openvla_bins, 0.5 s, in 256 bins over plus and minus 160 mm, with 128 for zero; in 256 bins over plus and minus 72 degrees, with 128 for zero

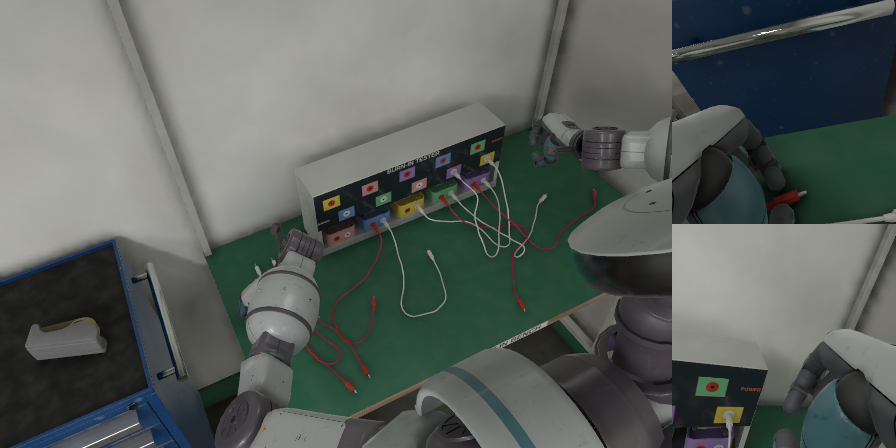R 496 -182 1419, -20 38 90, 4 -92 39, 7, tips 24 39 133, 26 78 135, 9 55 93. L -188 210 1459, -2 44 90, 77 -57 30, 6, tips 24 -39 133, 27 -77 135, 9 -54 93. Base. Camera 1190, -8 -68 -73

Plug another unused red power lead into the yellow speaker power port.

128 128 128 128 128 128 16 128 128 128 128 128 128 128 128 128 128 128 128 128 128 128 0 128 123 128 128 133 129 128 128 128 128 128 128
